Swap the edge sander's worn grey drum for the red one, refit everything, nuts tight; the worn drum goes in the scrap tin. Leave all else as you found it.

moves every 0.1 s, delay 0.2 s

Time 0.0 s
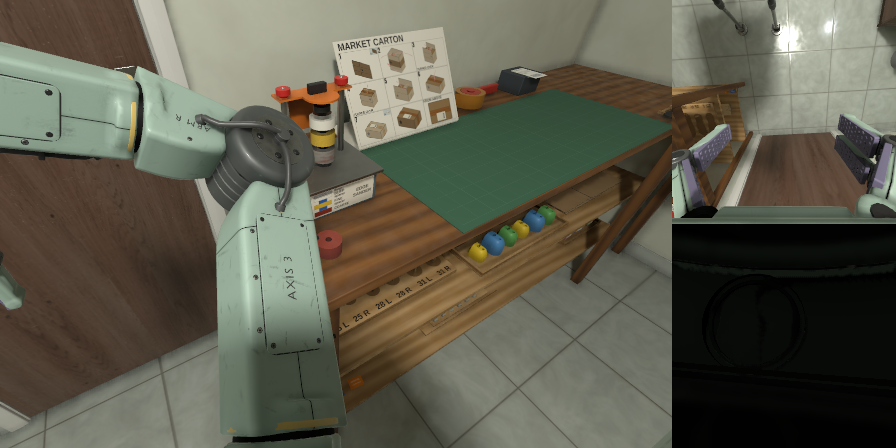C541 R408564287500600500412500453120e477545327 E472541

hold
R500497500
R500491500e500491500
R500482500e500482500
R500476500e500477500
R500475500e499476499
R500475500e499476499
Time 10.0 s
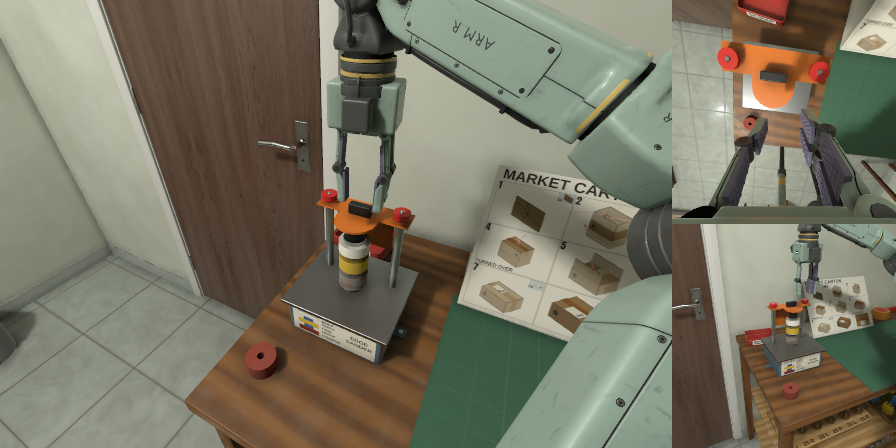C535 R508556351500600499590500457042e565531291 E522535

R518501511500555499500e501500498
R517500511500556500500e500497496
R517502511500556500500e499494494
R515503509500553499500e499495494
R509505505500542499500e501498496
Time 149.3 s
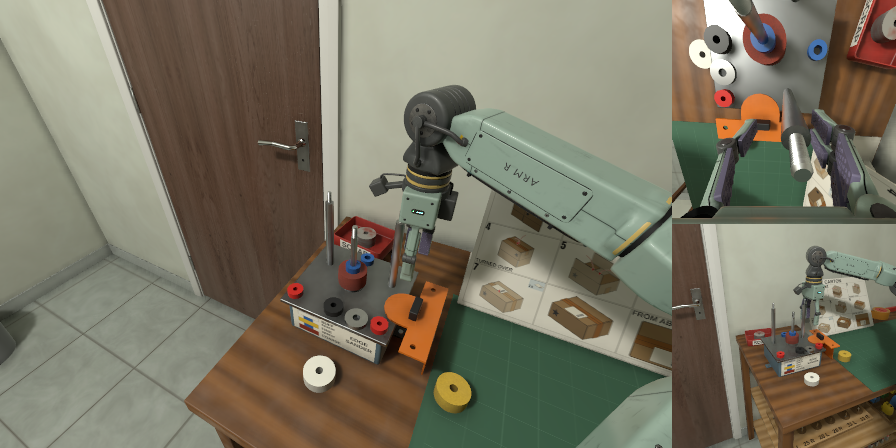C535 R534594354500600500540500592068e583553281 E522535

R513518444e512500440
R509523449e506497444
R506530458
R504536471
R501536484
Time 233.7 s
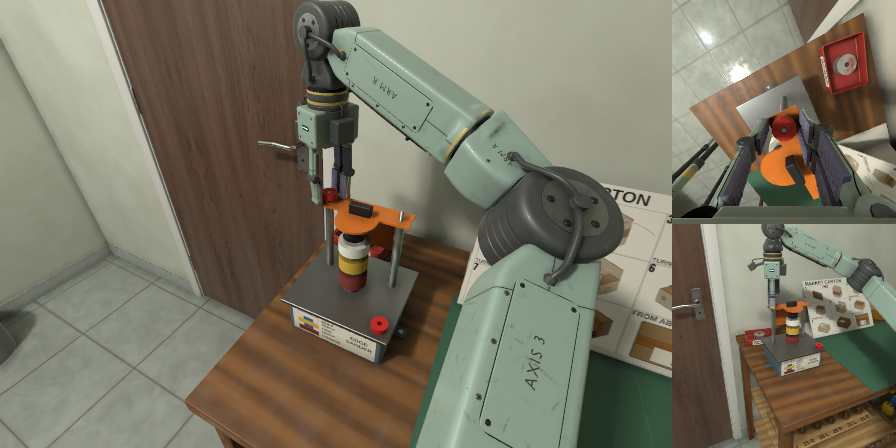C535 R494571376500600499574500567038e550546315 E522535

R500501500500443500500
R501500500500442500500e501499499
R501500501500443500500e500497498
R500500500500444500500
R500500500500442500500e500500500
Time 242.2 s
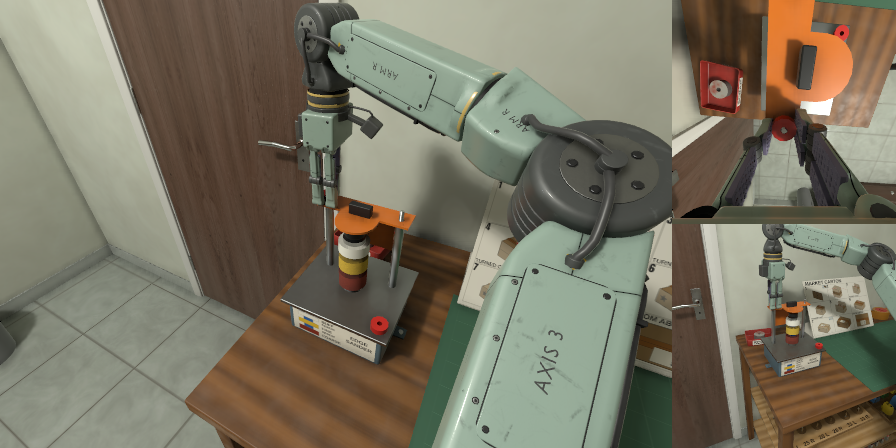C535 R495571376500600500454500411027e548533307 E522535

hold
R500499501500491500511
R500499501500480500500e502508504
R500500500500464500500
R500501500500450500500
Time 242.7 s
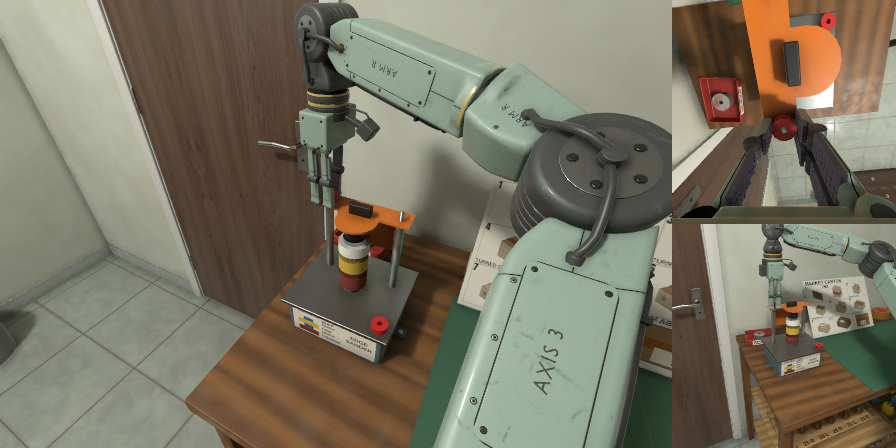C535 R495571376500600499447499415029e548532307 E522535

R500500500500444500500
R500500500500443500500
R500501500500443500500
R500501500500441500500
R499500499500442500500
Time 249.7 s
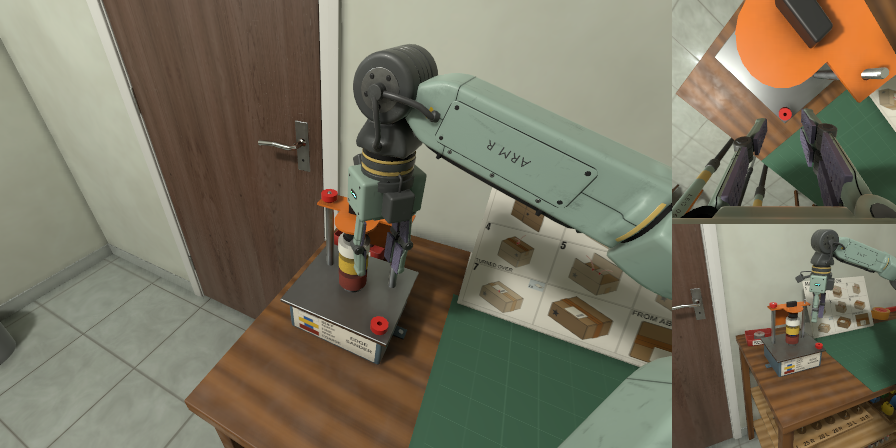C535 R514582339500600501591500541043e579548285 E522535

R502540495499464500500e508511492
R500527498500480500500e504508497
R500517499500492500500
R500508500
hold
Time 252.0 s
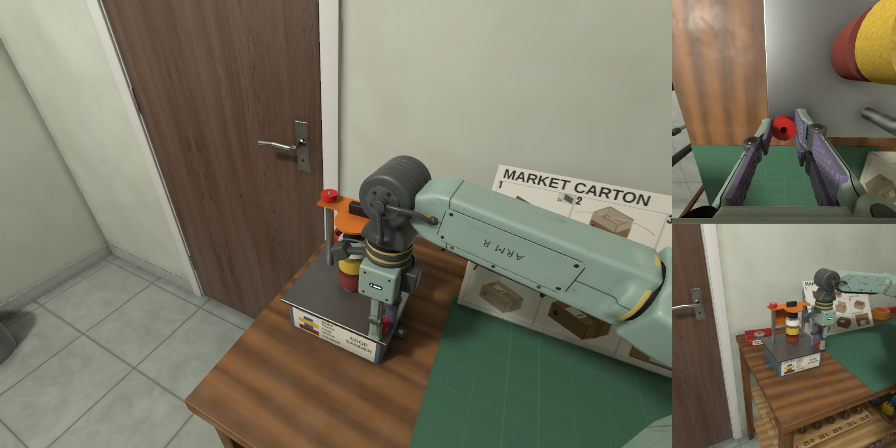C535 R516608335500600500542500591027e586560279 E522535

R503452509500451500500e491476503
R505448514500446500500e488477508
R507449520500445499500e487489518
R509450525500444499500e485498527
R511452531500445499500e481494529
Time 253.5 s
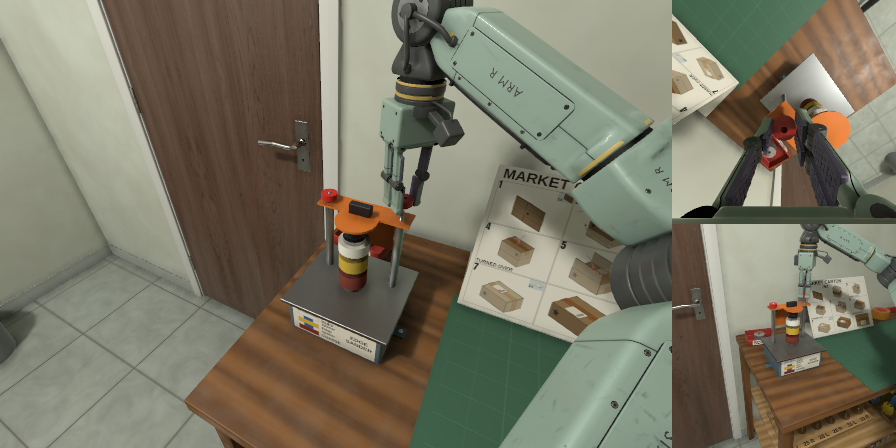C535 R525565361500600500408500461027e571544295 E522535

R500501500500500500500
R500503500
R500505500
R501505500
R501505500
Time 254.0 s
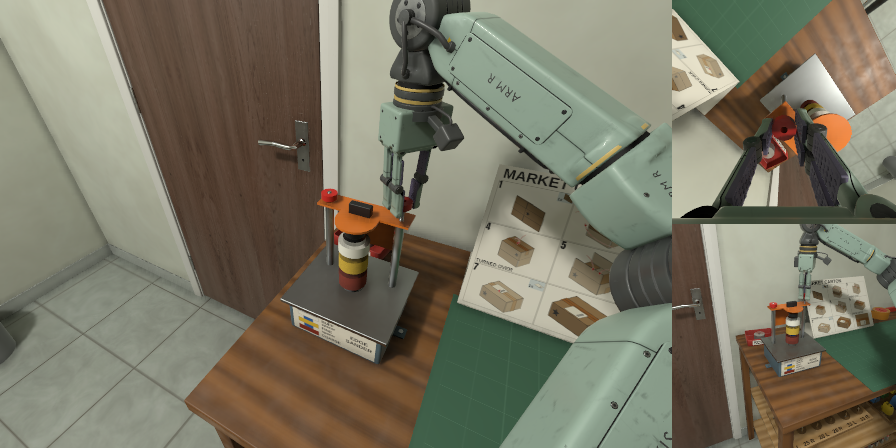C535 R525566361500600500408500460027e571545295 E522535

R500505500
R500506500
R500506500
R500505500
hold
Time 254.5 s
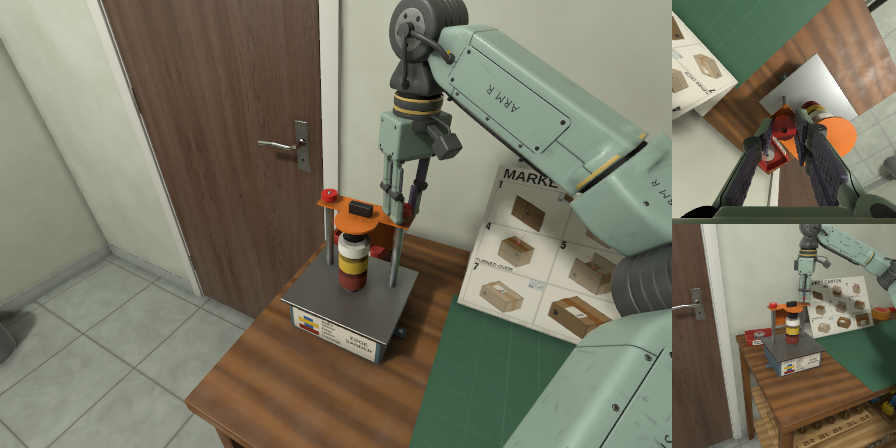C535 R525569361500600500408500460027e572547295 E522535

hold
R500500500500508500500
R500501500500519500500
R500501500500536500500
R500501500500552500500
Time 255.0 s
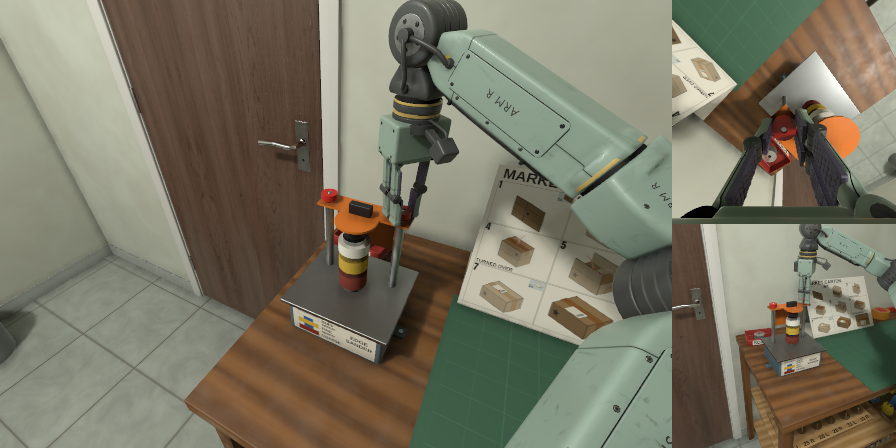C535 R525570361500600500405500468027e573547294 E522535

R500501500500558500500
R500501500500559500500e496479487
R500501500500560500500
R500501500500561500500e498490494
R500501500500561500500e500499499
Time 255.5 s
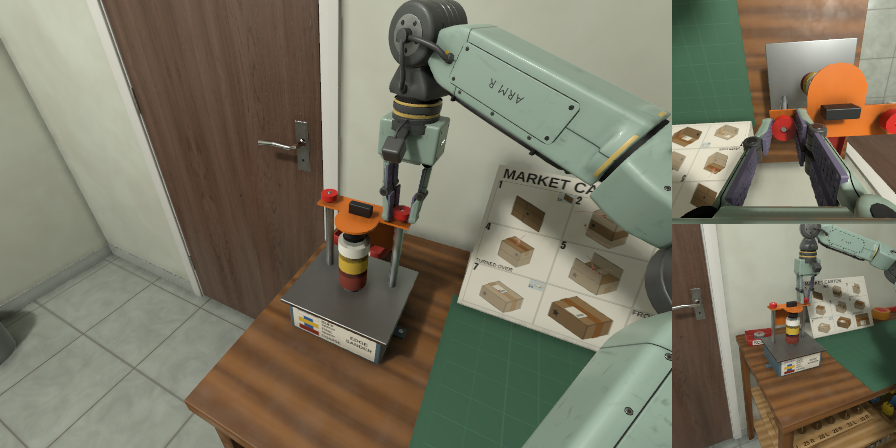C535 R525570361500600500420500560027e571539290 E522535

R500501500500559500500e500499499
R500501500500560500500e500501500
R500501500500560500500e501502500
R500501500500559500500e501502501
R500501500500559500500e501502501
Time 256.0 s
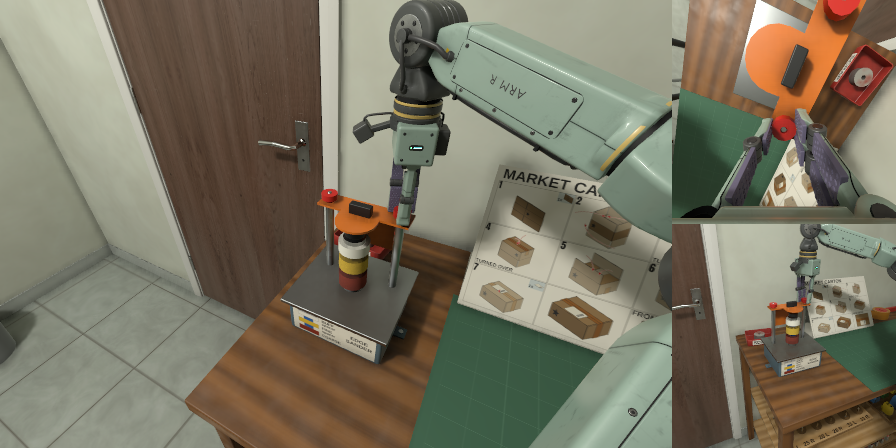C535 R525570361500600500520500598027e571536288 E522535

R500501500500561500500e500498499
R499501500500559500500e500500500
R499501500500560500500e500502502
R499501500500560500500e500501501
R500501500500560500500e501502501
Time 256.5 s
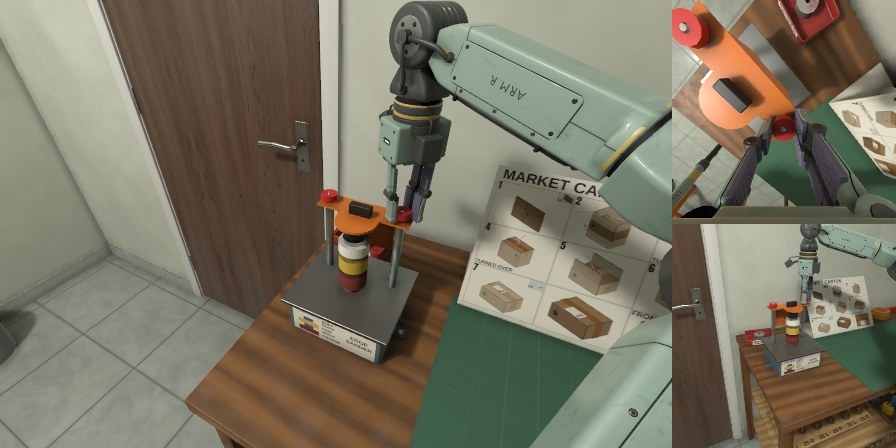C535 R525570361500600500597500526027e571536288 E522535

R500501501500559500500e499498500
R500501501500560500500e499500501
R500501501500559500500e499499500
R500501501500560500500e500500500
R500501501500561500500e501503502
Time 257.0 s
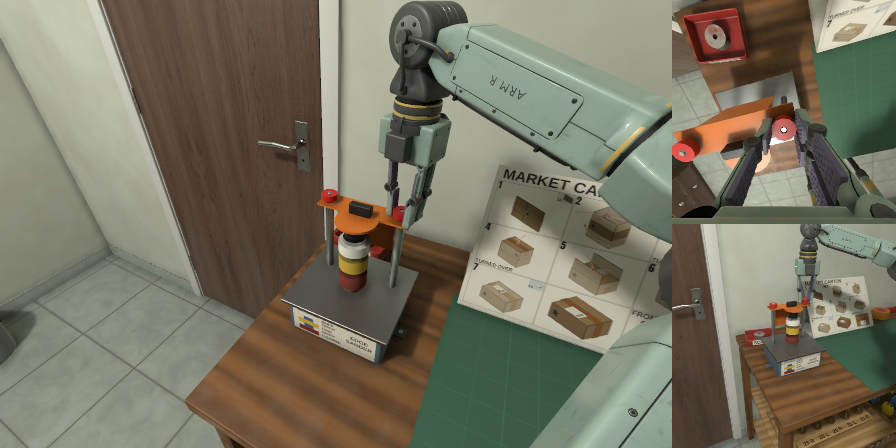C535 R525570361500600500566500425027e571536288 E522535

R500501501500560500500e499499500
R500501501500558500500
R500501501500550500500e499496498
R500501501500536500500
R500501501500520500500e500500500
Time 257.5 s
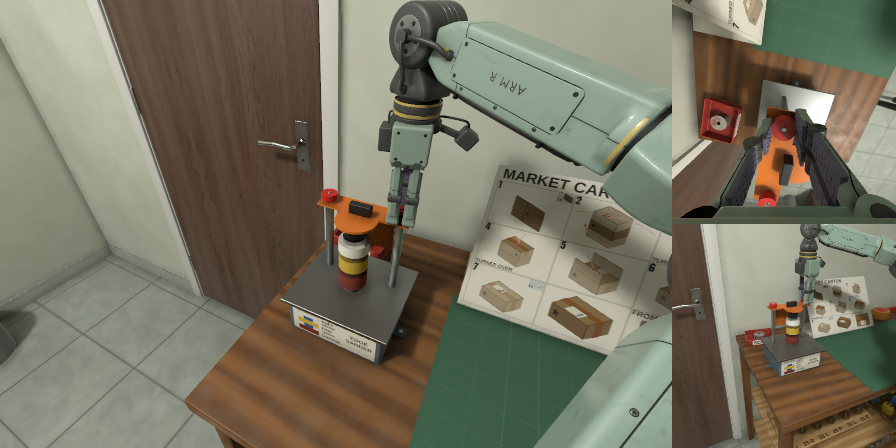C535 R525570361500600500464500407027e570534287 E522535

R500501501500508500500
hold
hold
R500500501500491500511
R500500501500480500500
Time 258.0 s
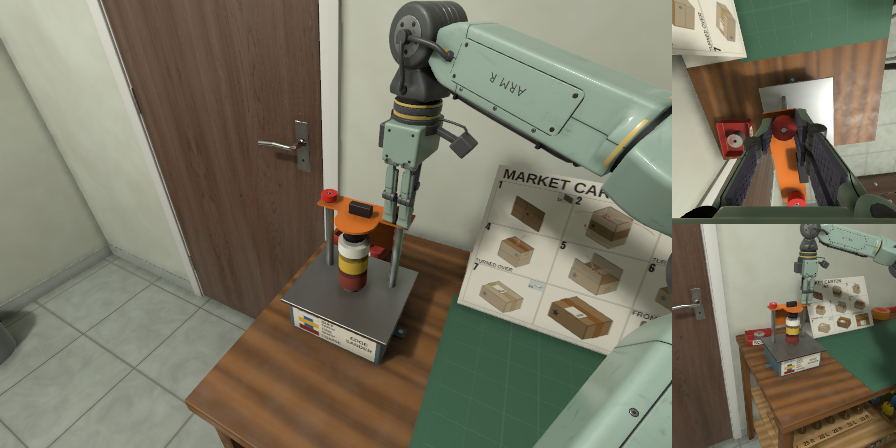C535 R525570361500600500441500419027e570534287 E522535

R500500501500465500500
R500500500500450500500
R500500500500444500500
R499500500500442500500e505521511
R499500500500442500500
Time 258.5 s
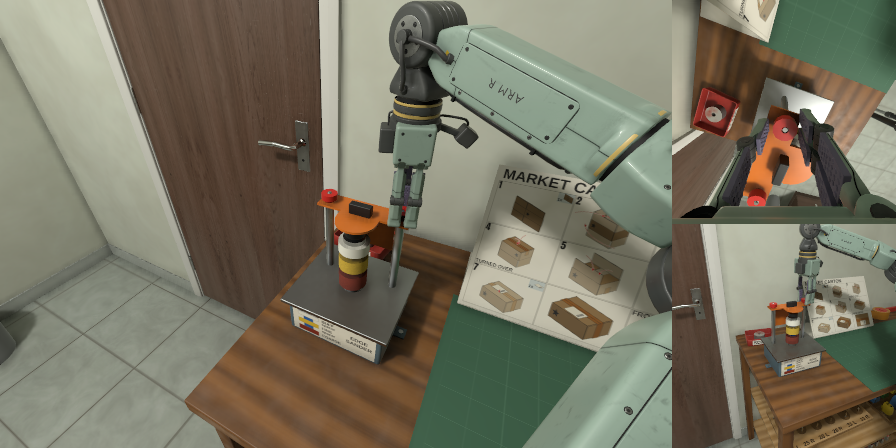C535 R525570361500600500497500400038e571539289 E522535

R500500500500442500500e501507504
R500500499500444500500e500501500
R500500499500443500500e500498498
R500500500500443500500e500497498
R500500500500443500500e500498499
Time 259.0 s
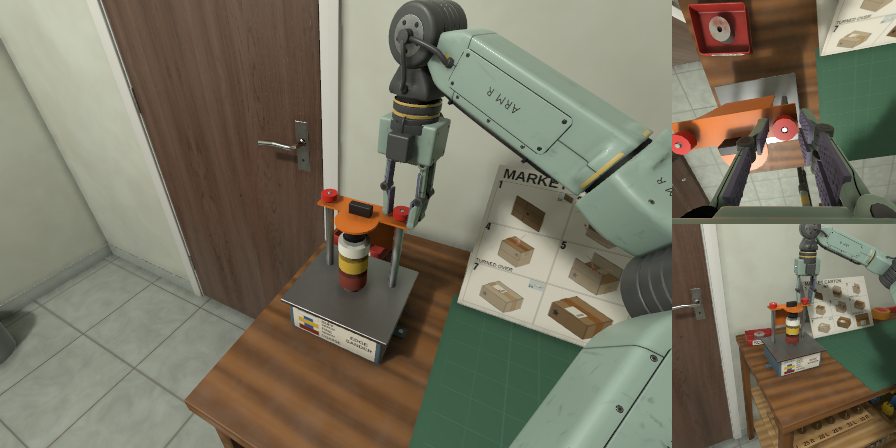C535 R525570361500600500586500449038e572545293 E522535

R500500499500443500500e500500500
R500500500500443500500e501501499
R500500500500444500500e500500500
R500500500500443500500e501501499
R501500500500442500500e501501499
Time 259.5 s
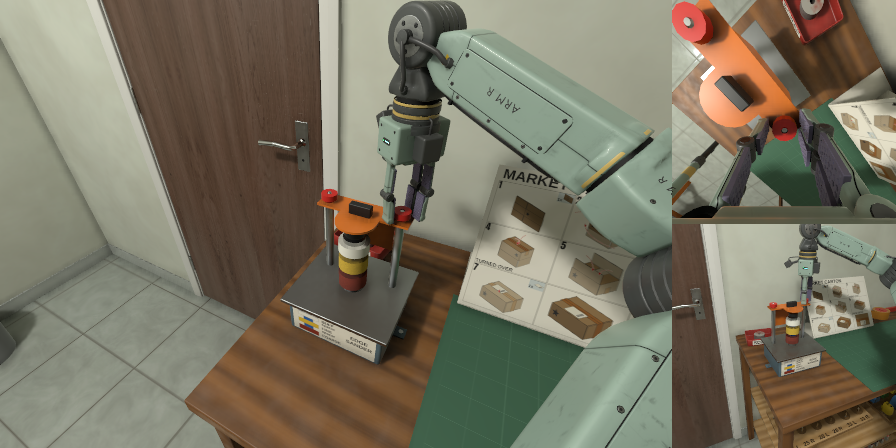C535 R525570361500600500587500550038e572545293 E522535

R501500500500443500500e501501500
R500500500500442500500e500501500
R500500500500443500500e500500500
R500500500500443500500e500500500
R500500500500442500500e500500500
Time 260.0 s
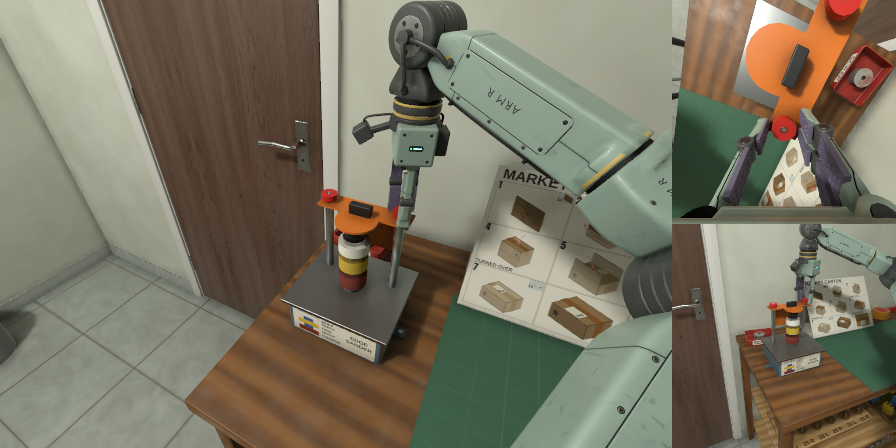C535 R525570361500600500498500600038e573545293 E522535

R500500500500444500500e500500500
R501500500500448500486e500498499
R500500500500474500500
R500500500500506500500
R500500500500533500500
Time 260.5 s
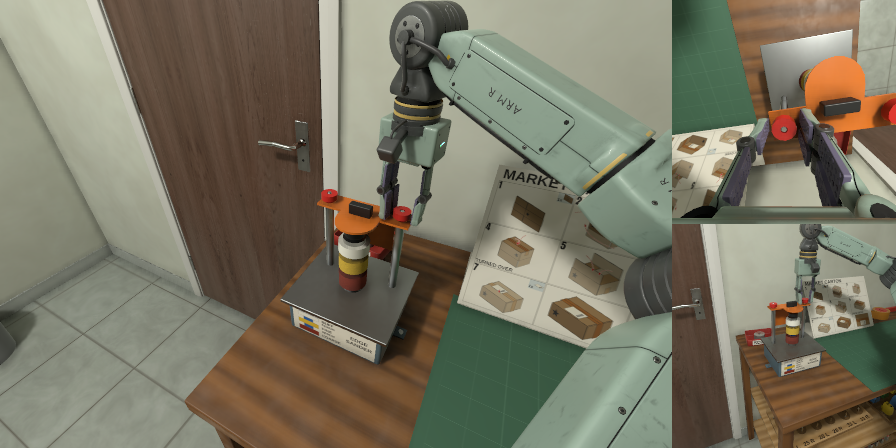C535 R525570361500600500416500554037e573545293 E522535

R500500500500551500500
R500500500500557500500
R500500500500558500500
R500500500500559500500e497490494
R500500500500558500500e500501501
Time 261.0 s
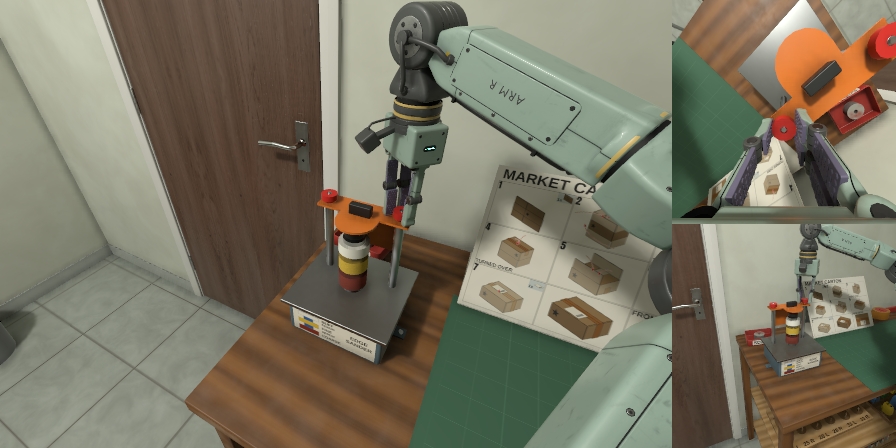C535 R525570361500600500476500597027e572539289 E522535

R500500500500558500500e500501501
R500500500500559500500e500501501
R500500500500559500500e500500501
R499500500500560500500e499499500
R499500500500558500500e500501501
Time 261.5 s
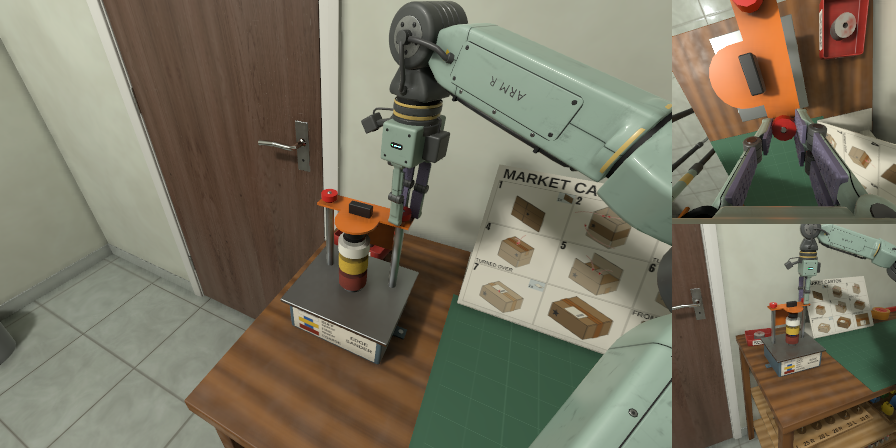C535 R525570361500600500574500567027e571537288 E522535

R500500500500558500500e499498499
R500500500500559500500e500500500
R500500501500559500500e499499500
R500500501500558500500e500499500
R500500501500560500500e500500501
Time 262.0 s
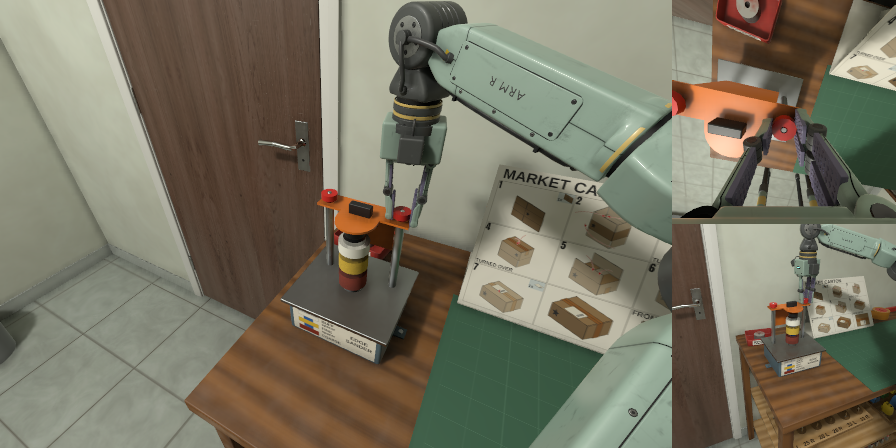C535 R525570361500600500594500466027e571536288 E522535

R500500501500559500500e499498499
R500500501500559500500e500501500
R500500501500560500500e500499499
R500500501500560500500e500500500
R500500501500559500500
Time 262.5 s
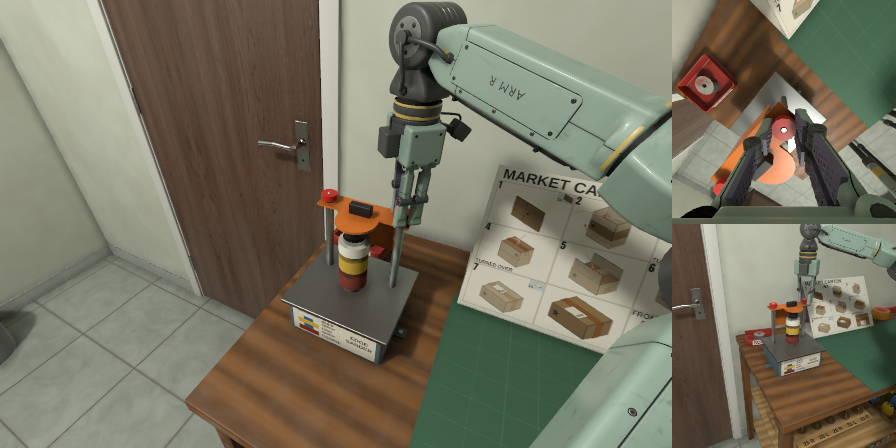C535 R525570361500600500514500401027e571536288 E522535

R500500501500554500500e495487493
R500500501500535500500
R500500501500513500500
hold
hold
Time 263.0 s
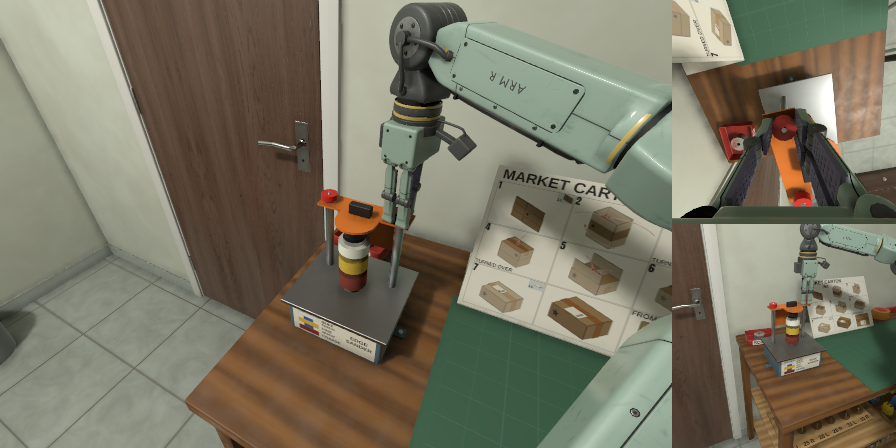C535 R525571361500600500435499424027e569533286 E522535

R500500501500491500511
R500500501500481500500
R500500501501464500500
R500500500500450500500
R500500500500442500500
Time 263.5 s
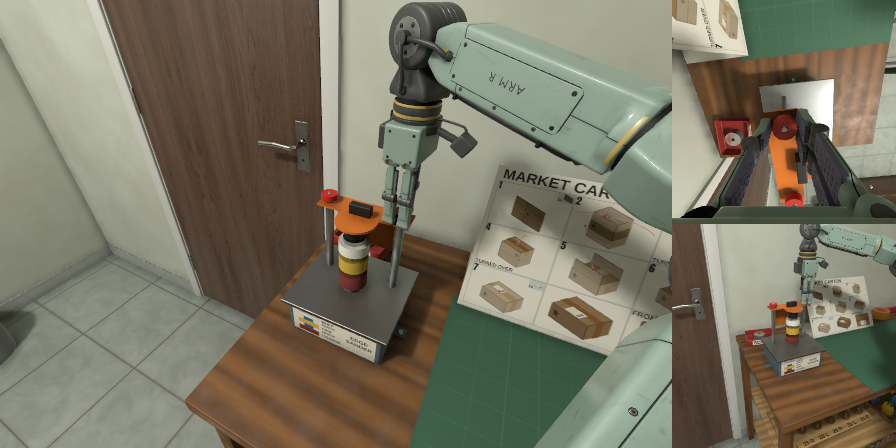C535 R525571361500600500449500414035e570533286 E522535

R500500500500442500500e505522513
R500500499500442500500
R500501500500442500500
R499500500500442500500e501505503
R500500500500443500500e499495498
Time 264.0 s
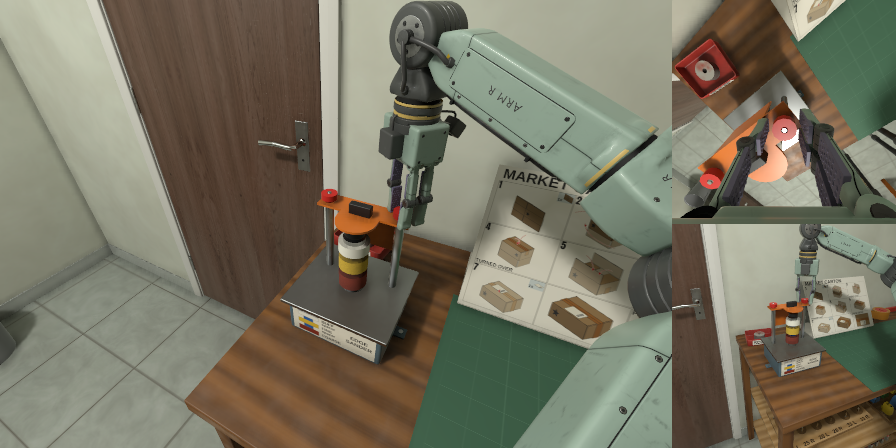C535 R525570361500600500551500414038e572544292 E522535

R500500499500442500500e500497498
R500500500500442500500e500500499
R500500500500442500500e500501501
R500500500500442500500e500500499
R500500500500442500500e501501499
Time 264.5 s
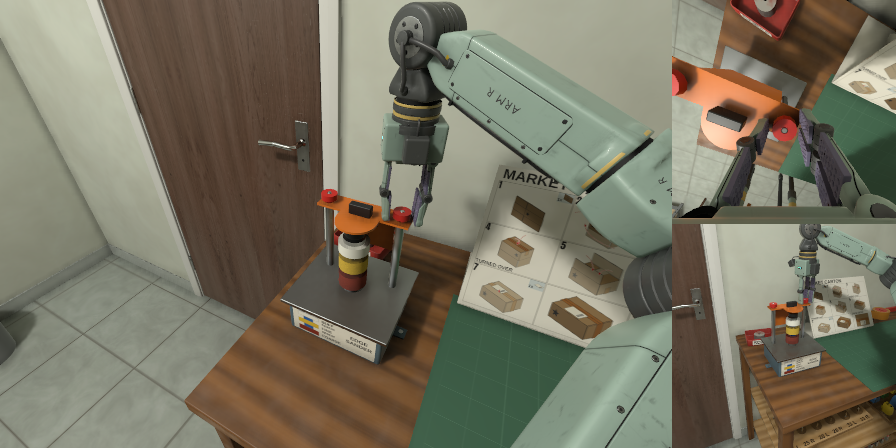C535 R525570361500600500600500504038e572545293 E522535

R500500500500442500500e501500498
R500500500500441500500e501502500
R501500499500441500500e500498498
R500500500500441500500e501501499
R500500500500442500500e500499499
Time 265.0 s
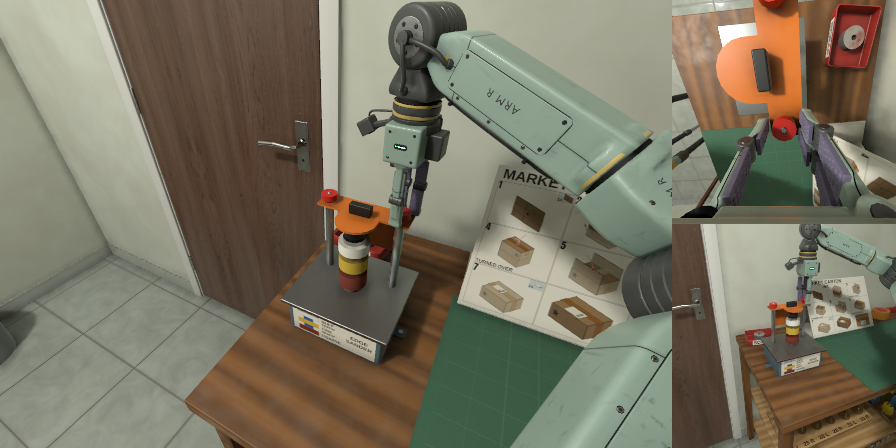C535 R525570361500600500543500590038e573545293 E522535

R500500500500442500500e501503501
R501500500500442500500e500499499
R500500500500442500500
R500500500500447500486e499497499
R500500500500474500500
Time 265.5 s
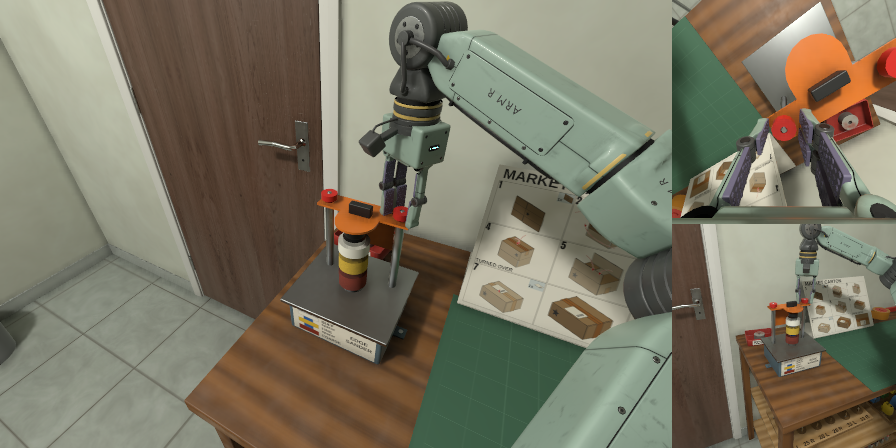C535 R525570361500600500441500580038e573545293 E522535

R500499500500506500500e498488493
R500500500500533500500
R500500500500550500500
R500500500500557500500
R500500500500559500500e497489494
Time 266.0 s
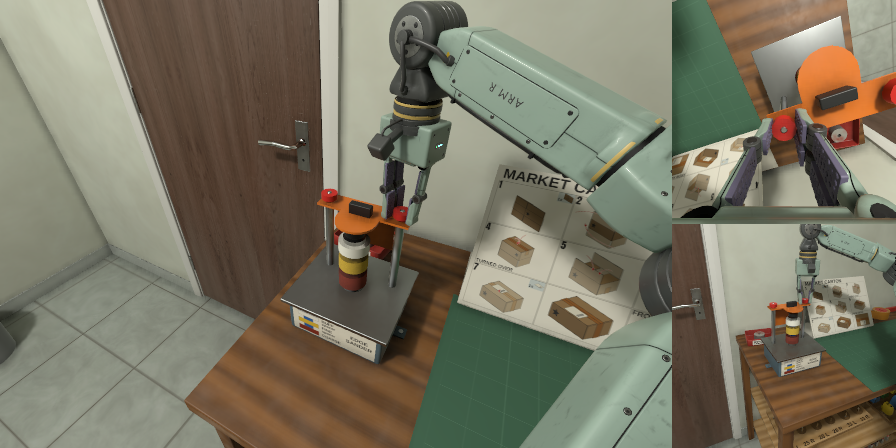C535 R525570361500600500438500579027e572541290 E522535

R500500500500559500500e500498499
R500500500500558500500e500500501
R500500500500559500500e500502502
R500500500500558500500e499499500
R500500500500557500500e500500501
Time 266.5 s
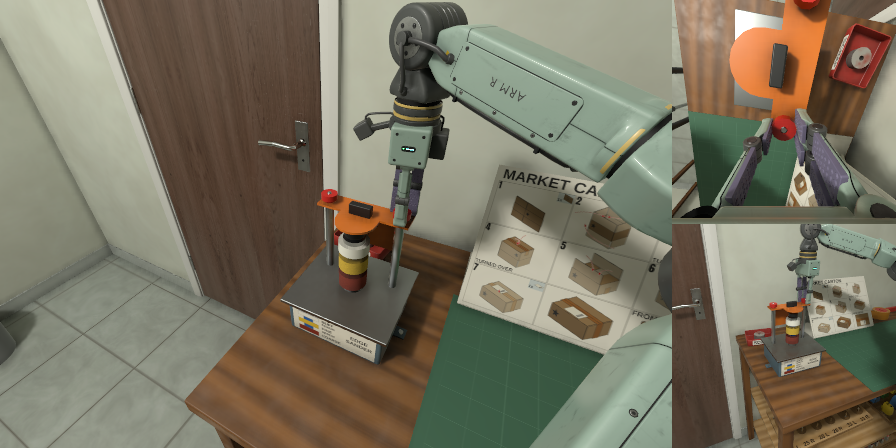C535 R525571361500600500542500591027e571537288 E522535

R499500500500559500500e499499500
R499500500500559500500e500500500
R500500500500558500500e500501501
R500500500500559500500e499498500
R500500501500559500500e500501501
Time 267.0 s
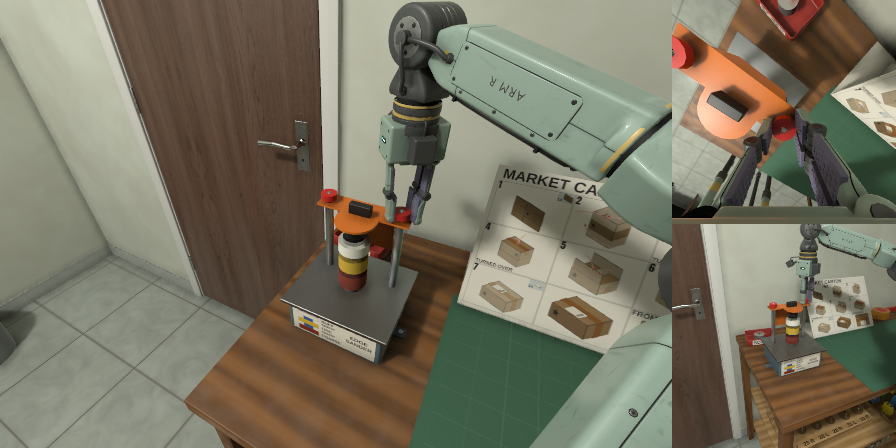C535 R525571361500600500600500507027e571537288 E522535

R500500501500558500500e499498500
R500500501500559500500e500500500
R500500501500558500500e500500500
R500500501500559500500e500500500
R500500501500559500500e501503501
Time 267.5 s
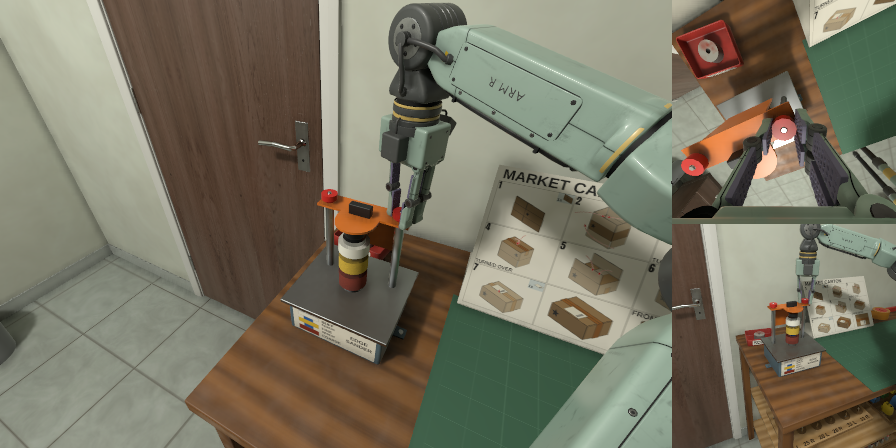C535 R525571361500600500553500415027e571536288 E522535

R500500501500559500500e499497498
R500500501500559500500
R500500501500555500500
R500500501500534500500
R500500501500513500500
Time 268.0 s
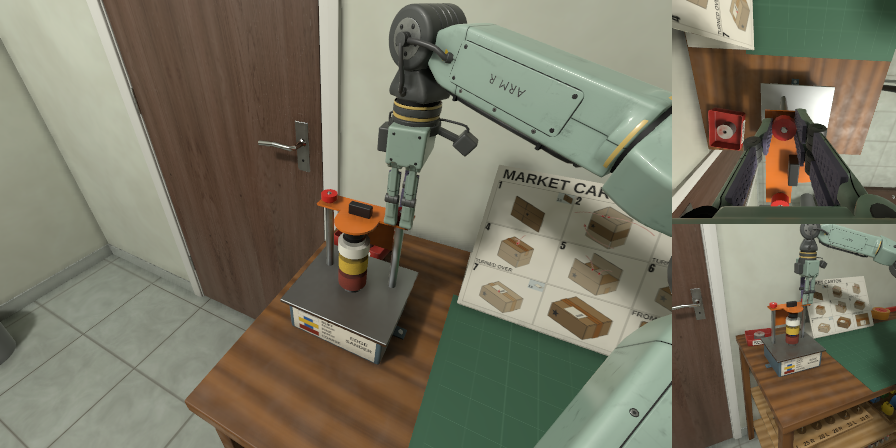C535 R525571361500600500450500413027e570534287 E522535

hold
hold
R500500500500500500500
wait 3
R500500501500491500511e505513508
R500500501500480500500e508521512
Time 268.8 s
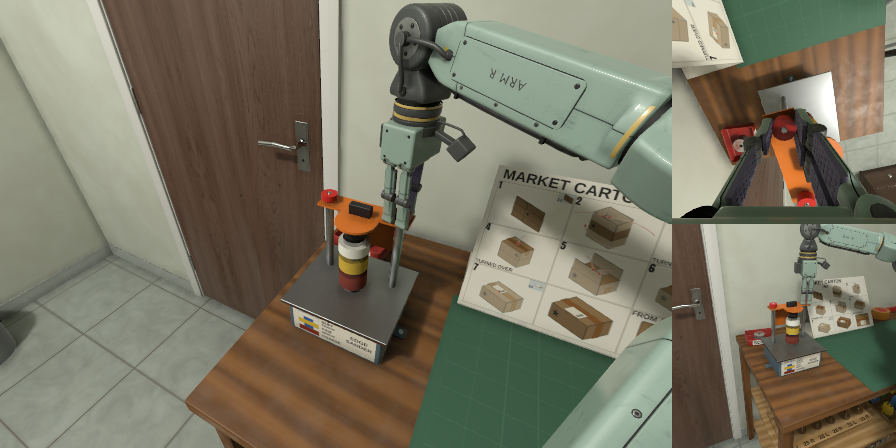C535 R525571361500600500433500426027e569530284 E522535

R500501501500464500500
R500500500500451500500
R499500500500444500500
R500500500500442500500
R500500500500441500500
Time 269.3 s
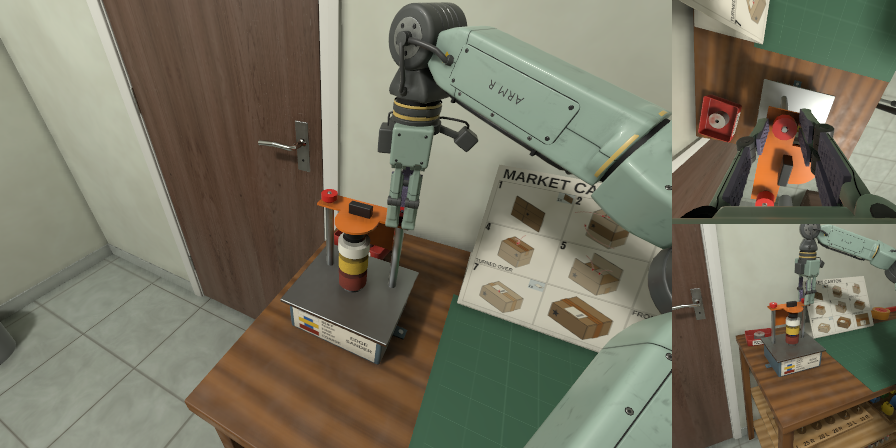C535 R525571361500600500486500401038e571539289 E522535

R500500500500443500500e502511506
R500500500500442500500e501506503
R500500500500442500500e500499499
R499500500500443500500e500497498
R500500499500441500500e500498498
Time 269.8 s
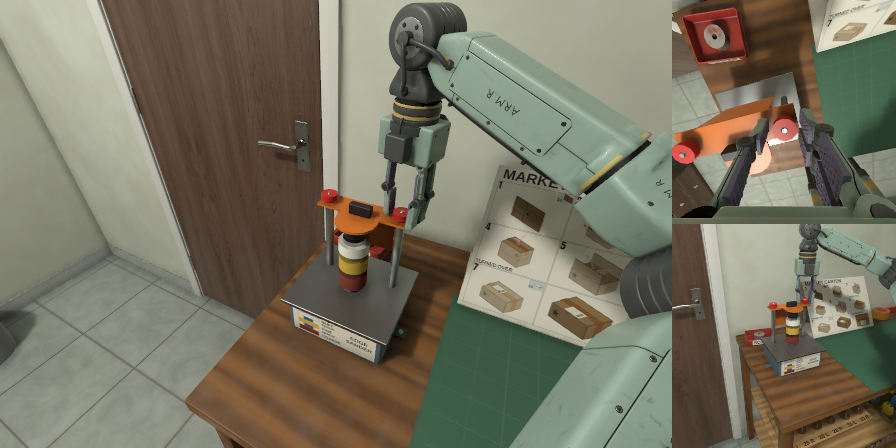C535 R525571361500600500580500440038e573545293 E522535

R500501499500442500500e501500499
R500500500500443500500e501500498
R500500500500443500500e500500500
R500500500500442500500e500501500
R500500500500442500500e501501499
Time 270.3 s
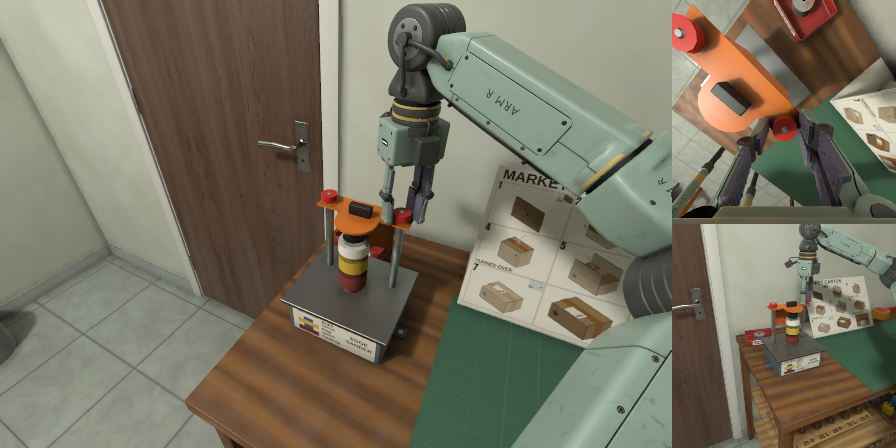C535 R525571361500600500591500542038e573545293 E522535

R500500500500442500500e501501499
R501500500500442500500e501501500
R501500500500442500500e500501501
R500500500500442500500e500500500
R500500500500443500500e500500500
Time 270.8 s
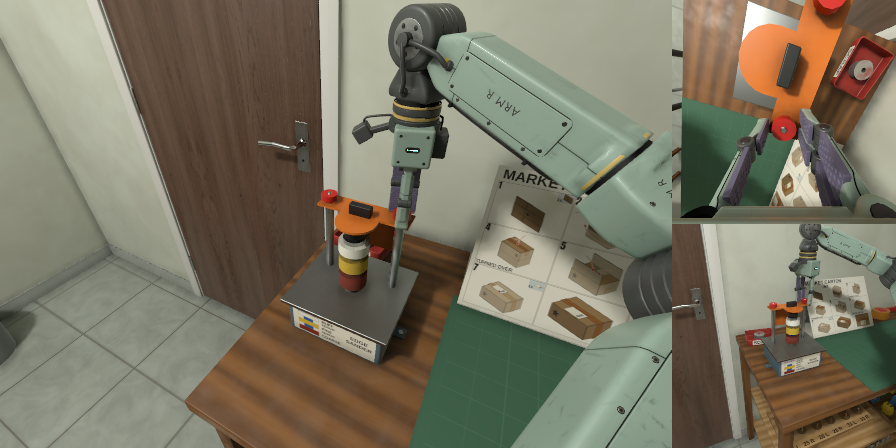C535 R525571361500600500506500600038e573545293 E522535

R500500500500443500500e500497498
R500500500500448500480e500498498
R500500500500474500500
R500500500500506500500
R500500500500533500500
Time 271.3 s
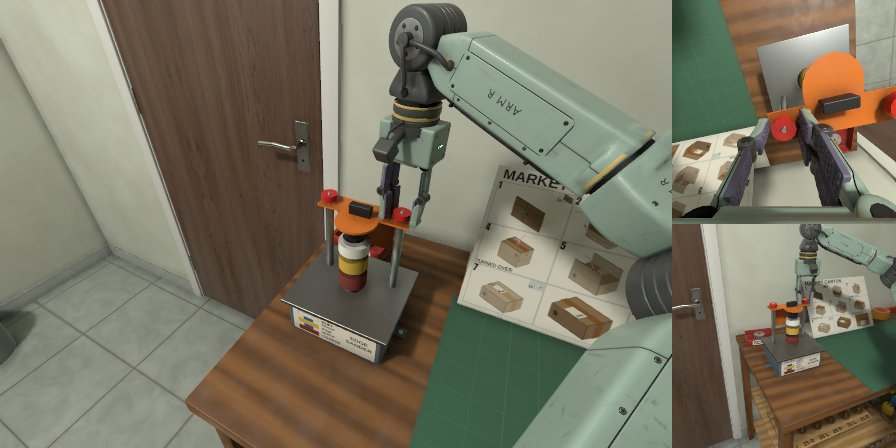C535 R525571361500600500420500560034e573545292 E522535

R500500500500550500500
R500500500500556500500
R500500500500557500500
R499500500500558500500e497491495
R499500500500556500500e500500501
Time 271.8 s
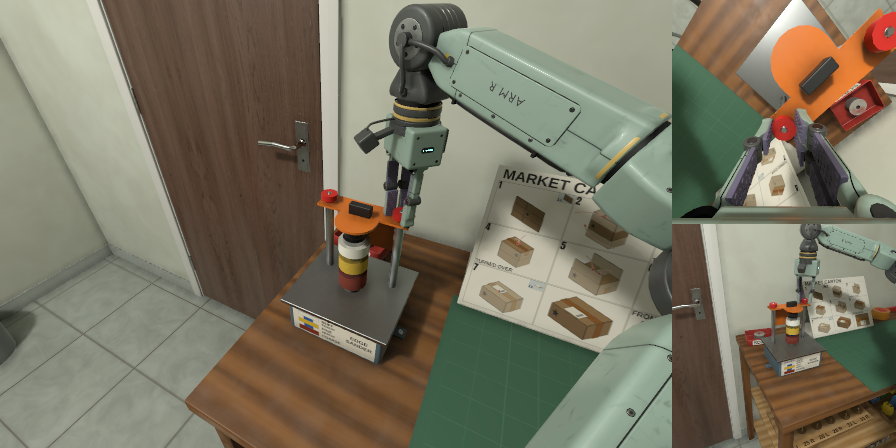C535 R525571361500600500482500598027e572539289 E522535

R499500500500557500500e500500500
R499500500500557500500e500501501
R499500500500557500500e499499500
R499500500500557500500e500501501
R499500500500558500500e500501501
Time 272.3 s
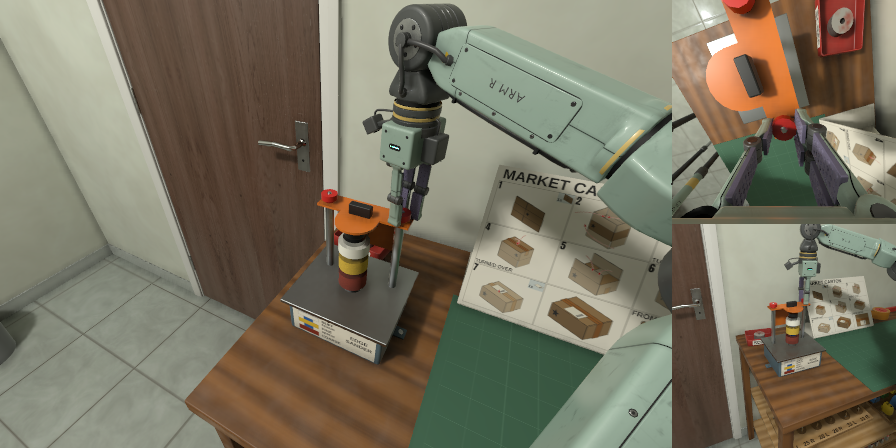C535 R525571361500600500577500564027e571537288 E522535

R499500501500558500500e500500500
R499500501500557500500e500501501
R499500501500557500500e499499500
R499500501500557500500e500501501
R500500501500558500500e500500500
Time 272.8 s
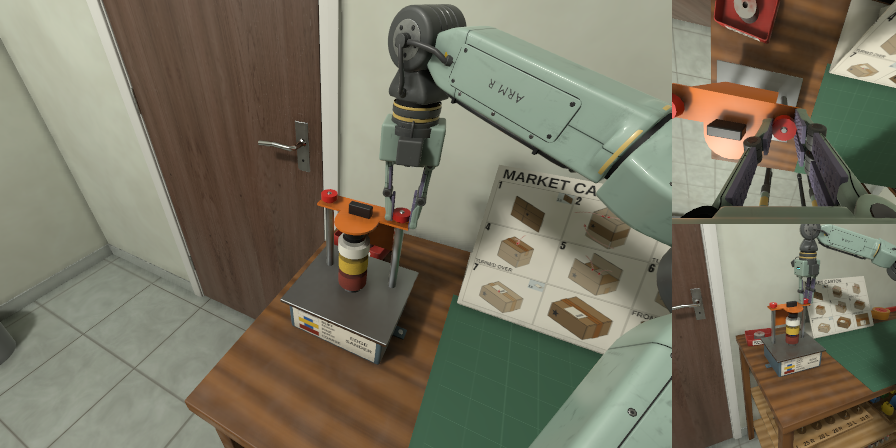C535 R525571361500600500593500464027e571537288 E522535

R500500501500556500500e500501500
R500500501500557500500e500502501
R500500501500552500500e500501501
R500500501500543500500
R500500501500536500500
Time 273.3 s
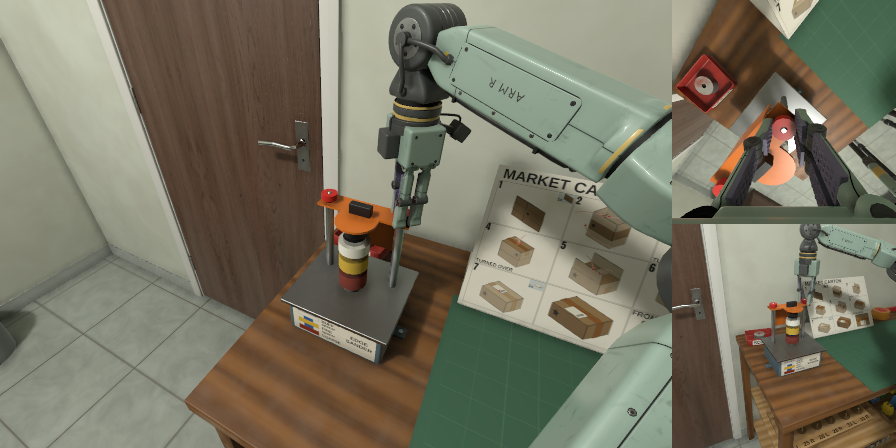C535 R525571361500600500516500401027e571537288 E522535

R500500501500531500500e499496498
R500500501500520500500
hold
hold
R501500500500501500513
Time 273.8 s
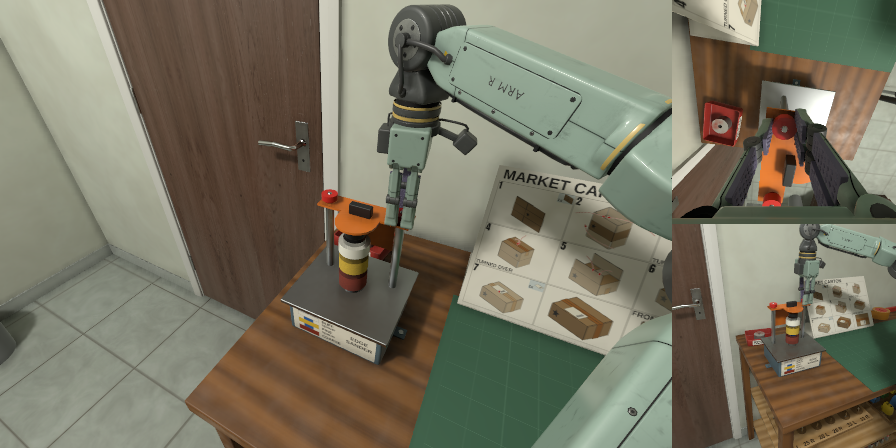C535 R525571361500600499467499406027e570535287 E522535

hold
hold
hold
R499499500501500500540
R499494499501499500540
